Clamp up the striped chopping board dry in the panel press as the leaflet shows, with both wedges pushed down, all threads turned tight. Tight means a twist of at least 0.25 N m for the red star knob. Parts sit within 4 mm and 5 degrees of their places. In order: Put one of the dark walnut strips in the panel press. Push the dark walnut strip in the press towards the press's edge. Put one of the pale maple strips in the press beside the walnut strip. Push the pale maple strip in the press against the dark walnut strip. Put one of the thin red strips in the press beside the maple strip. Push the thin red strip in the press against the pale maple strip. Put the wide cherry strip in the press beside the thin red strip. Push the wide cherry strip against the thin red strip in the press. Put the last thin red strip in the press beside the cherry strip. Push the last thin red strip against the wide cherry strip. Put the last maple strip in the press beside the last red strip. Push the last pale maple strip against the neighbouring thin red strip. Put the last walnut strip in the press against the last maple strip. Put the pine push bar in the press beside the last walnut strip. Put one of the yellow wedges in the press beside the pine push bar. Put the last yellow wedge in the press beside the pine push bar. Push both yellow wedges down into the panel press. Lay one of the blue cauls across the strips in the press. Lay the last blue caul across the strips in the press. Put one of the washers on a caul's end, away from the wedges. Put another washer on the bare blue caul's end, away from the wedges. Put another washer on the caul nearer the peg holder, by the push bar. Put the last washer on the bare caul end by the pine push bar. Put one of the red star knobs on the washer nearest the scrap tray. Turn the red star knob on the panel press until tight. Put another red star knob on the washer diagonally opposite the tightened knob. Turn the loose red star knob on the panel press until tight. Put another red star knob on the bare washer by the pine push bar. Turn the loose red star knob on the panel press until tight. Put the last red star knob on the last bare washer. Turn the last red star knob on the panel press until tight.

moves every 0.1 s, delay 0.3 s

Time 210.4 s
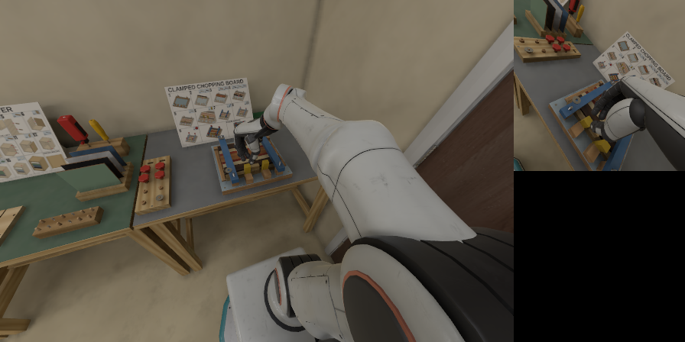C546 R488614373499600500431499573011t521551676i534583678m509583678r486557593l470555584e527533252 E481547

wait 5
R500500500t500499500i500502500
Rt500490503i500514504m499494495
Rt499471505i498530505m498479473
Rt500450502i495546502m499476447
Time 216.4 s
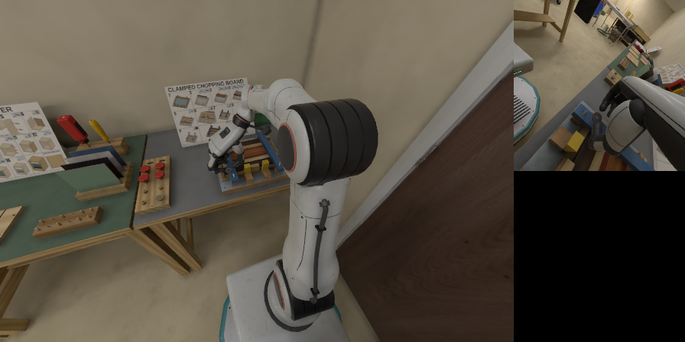C546 R468628371500600500413500452018t524539655i524594656m509561605r486557594l470555584e519535296 E481547

R501502499
R501502499
R501499499
hold
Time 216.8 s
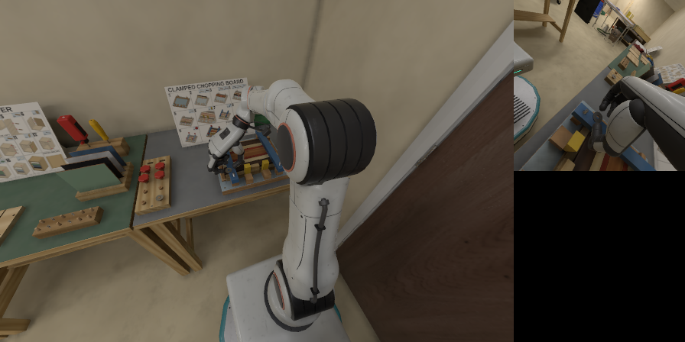C546 R468629371500600500413500451019t524538654i524595656m509561606r486557594l470555584e518535296 E481547

hold
R500499500
hold
hold
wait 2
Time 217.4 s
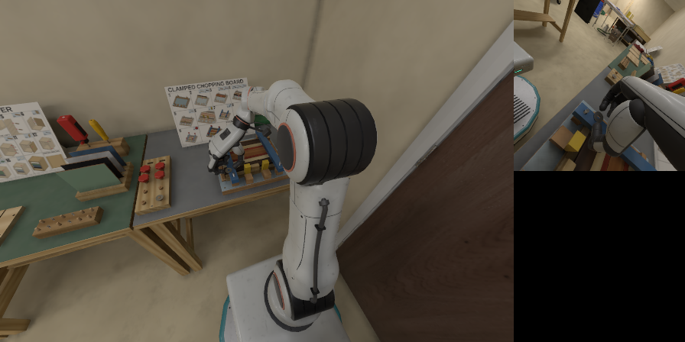C546 R468629371500600500413500452019t524538654i524595656m509561606r486557594l470555584e518535296 E481547

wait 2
Rt500506500i500495500
hold
Ri500495500
Rt501502500i501495500
Ri501495500
Rt501501500i501495500
Rt500503500i500495500
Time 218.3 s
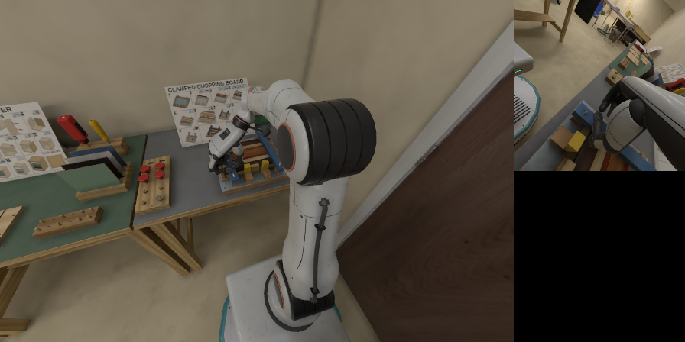C546 R468629371500600500413500451012t524543654i525591657m509561606r486557594l470555584e518535296 E481547

Rt500499500i500499499
R501501499t500501499i500497498m500500497r500500498l500500498
Rt500502498m500499495r500500496l501500496
Rt500504499i500496499r500500496
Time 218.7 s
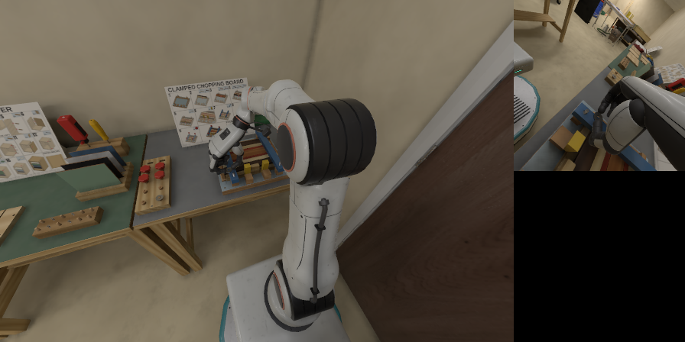C546 R468629371500600500413500452008t525545655i525586657m509561606r486557594l470555584e518535296 E481547

Rm500500495r500500496l501501496
Rm500500495r500500496l501501496
Rr500500496
Rm500500496r500501496l500501497
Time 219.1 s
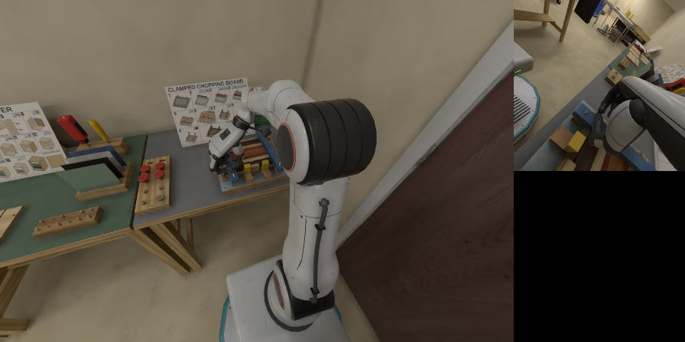C546 R468629371500600500413500452007t524545654i525585656m509561601r486557590l470555581e518535296 E481547

hold
Rm500501497r499501497l500501498
R501498500
R501495500m500502498r499502498l500501498
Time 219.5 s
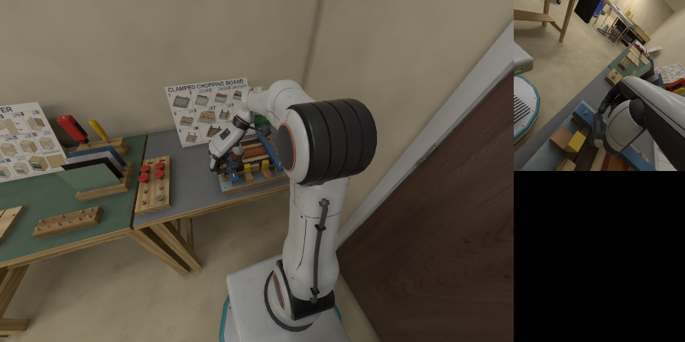C546 R468629371500600500413500452007t524545654i525585657m509561596r486557586l470557577e518535296 E481547

R500492500t501504499i501496498m500502498
R500490499
R501490499r500502499
R501490499
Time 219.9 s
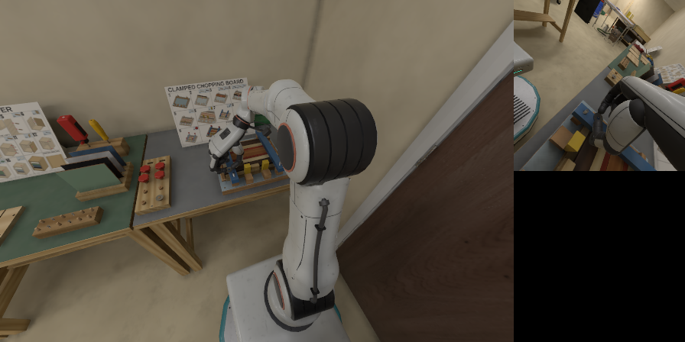C546 R468628371500600500413500452008t524545654i525585657m509562593r486558583l470558575e519535296 E481547

R501492499
hold
R500499500
hold
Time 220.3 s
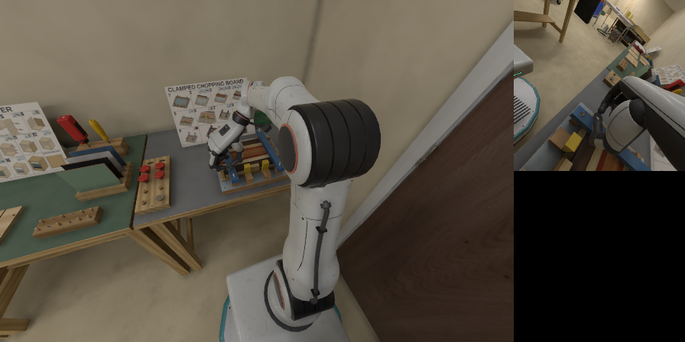C546 R468624371500600500413500451008t524545655i525585657m509564591r486560582l469558574e519534295 E481547

hold
R501489499500501500500
R501479498500502500500
R502482497501508500500
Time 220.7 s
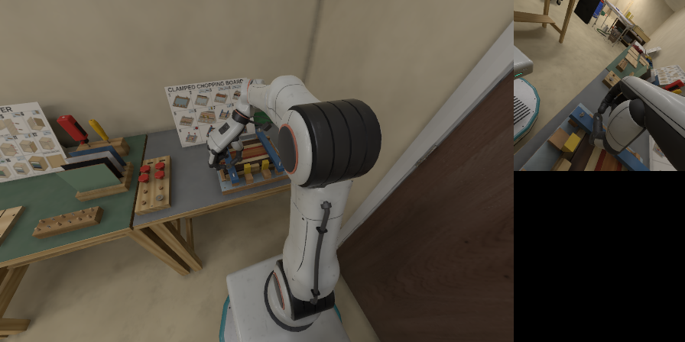C546 R467623371500600500413500451008t524545655i525585657m509564591r486561582l469558574e519534295 E481547

R504493497500514500500
R505499496500517500500
R504500496500518500500
R504499496501517500500
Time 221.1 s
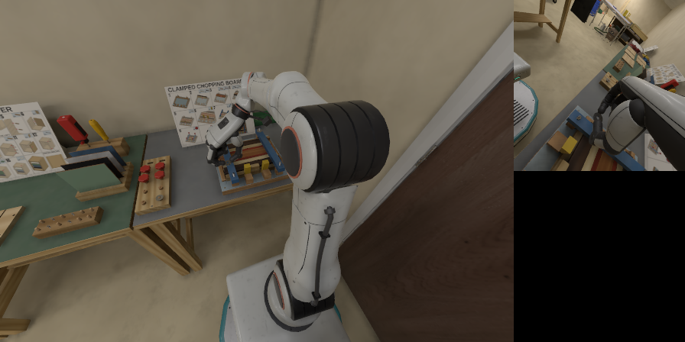C546 R468618371500600500411500454008t524545655i525585657m509564591r486561582l469558574e520533292 E481547

R504499496501517501500
R504499496501518501500
R504499496501518500500
R504499496501517500500
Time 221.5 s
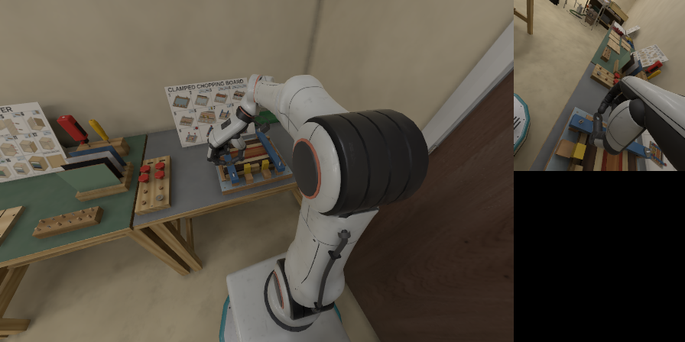C546 R469618369501600500402500481008t524545655i525585657m509564591r486561582l469558574e522532283 E481547

R504499496501517500500
R505499496501517500500
R504499495501517501500
R504500496501518501500
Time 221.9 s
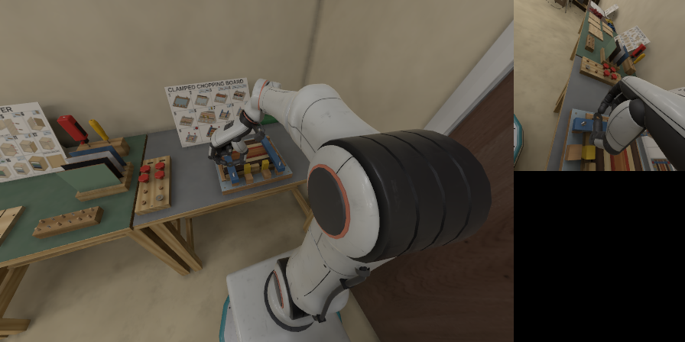C546 R470618368500600500400500505008t524545655i525585657m509564591r486561582l469558574e524531272 E481547

R504500496501517500500
R503499496501517500500
R503499496501517500500
R504499496501516499500
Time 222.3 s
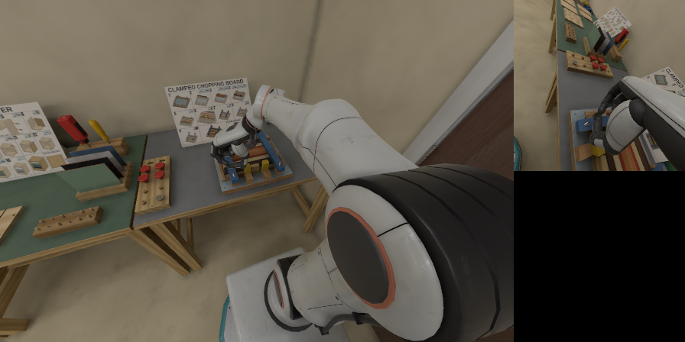C546 R472618367500600500406500534008t524545655i525585657m509564591r486561582l469558574e527532262 E481547

R503501497500515499500
R502505498500510500500
R502510498501505500500
R501507499
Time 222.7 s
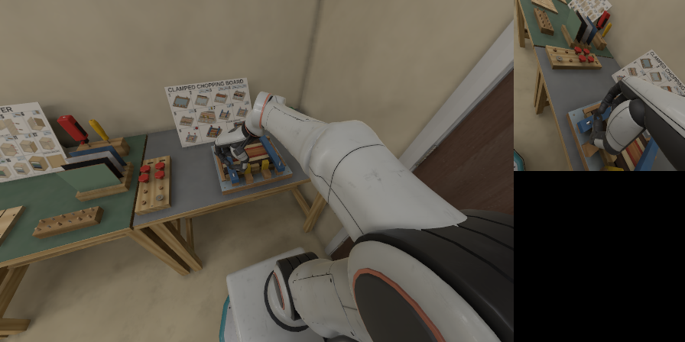C546 R474618365500600500418500557008t524545655i525585657m509564591r486561582l469558574e529533253 E481547

hold
hold
R501500500
hold
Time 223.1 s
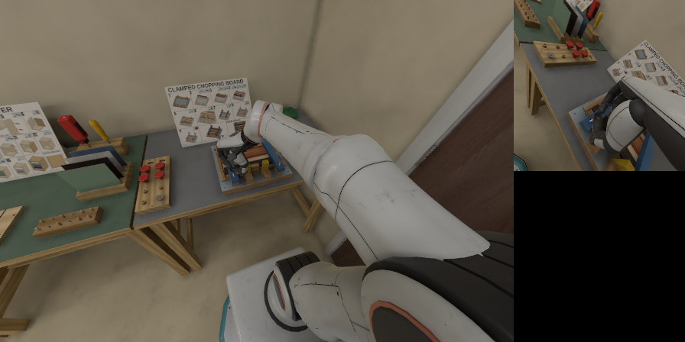C546 R474621364500600500424500566008t524545655i525585657m509564591r486561582l469558574e531534250 E481547

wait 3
R500504500502500502500
R500509500504500504500
R500511499503500504500
R501509500502500502500
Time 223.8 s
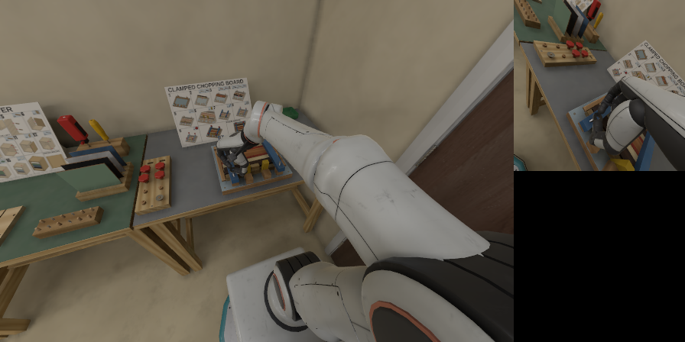C546 R474621364500600501424499565008t524545655i525585657m509564591r486561582l469558574e531534250 E481547

R501507500
R500505500
hold
hold
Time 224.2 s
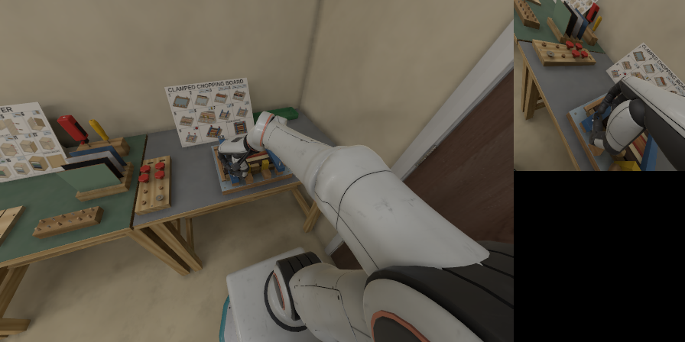C546 R474626365496600505424494565008t524545655i525585657m509564591r486561582l469558574e531534248 E481547

hold
R501502500
R501505500
R500507500
R500506500t500503499i500497499
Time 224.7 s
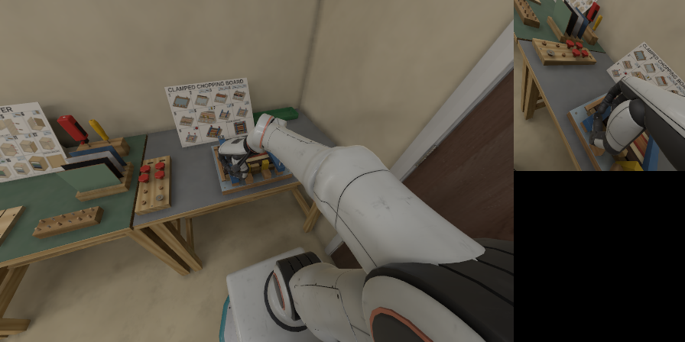C546 R474627365496600505424494565008t524545655i525585657m509564591r486561582l469558574e531534249 E481547

Rt500501500i500499500
Rt500499500i500501500
Rt500498500i500502500
Rt500497500i500503500
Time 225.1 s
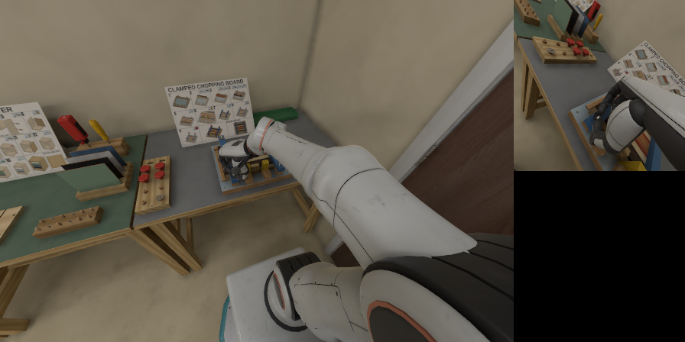C546 R474629365496600505424494565008t524545655i525585657m509564591r486561582l469558574e530534250 E481547

Rt500496500i500503500
Rt500493501i499506500m500499502r500499502l500499502
Rm500499507r500498506
Rt499494501m500498510r500499505l501498507
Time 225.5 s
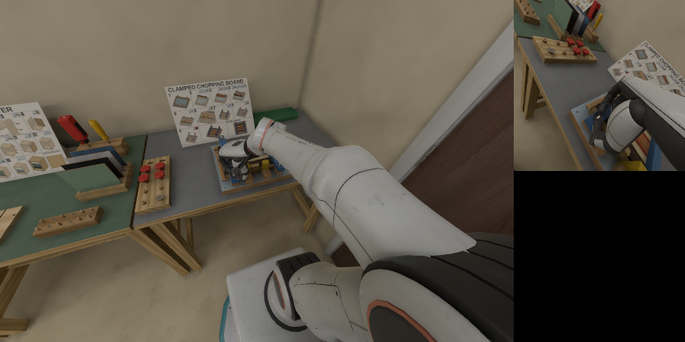C546 R474629365496600505424494565009t524545654i525586657m509564591r486561582l469558574e530534250 E481547

R501501499m500500509r500500505
Rm500500506r500501504l500500505
Rm500500504r500500503l500500502
Rr500500503l500500503
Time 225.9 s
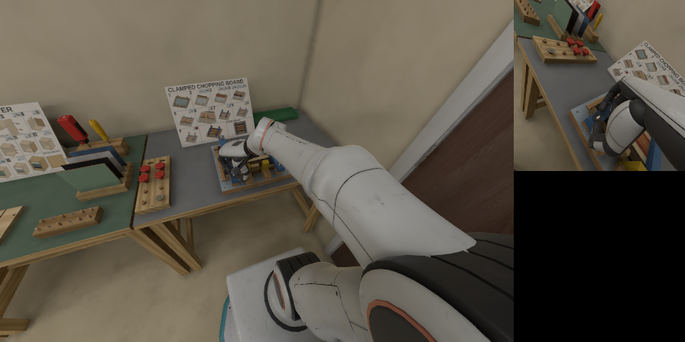C546 R474629365496600505424494565017t524539654i524592657m509562598r486559586l469557577e530534250 E481547

Rt500499501r500499502
Rr500499502
R500499500t500500501l501499501
R500492500r500499502
R501482500
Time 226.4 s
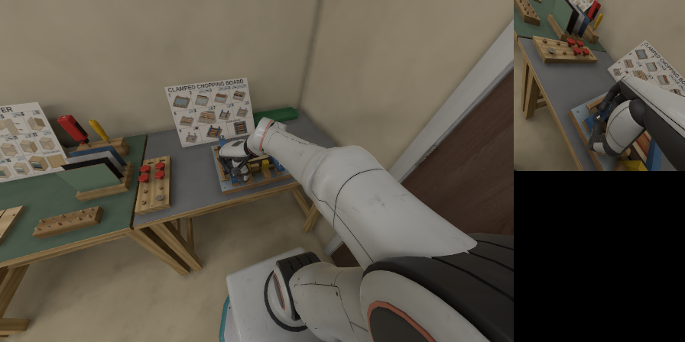C546 R474629365496600505424494565019t524537654i524593657m509562605r486559591l469556583e530534250 E481547

R501472500t501503500r500499501
R500469500
R500474500
R501482500
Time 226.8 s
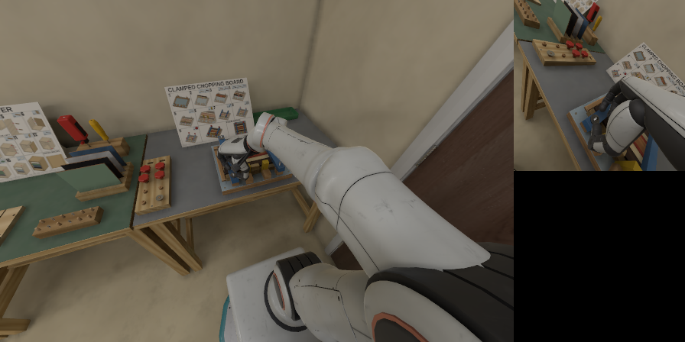C546 R474624365496600505424494565019t524537655i524593657m509562605r486558594l470555584e531534248 E481547

R501491501
hold
R500500500
hold
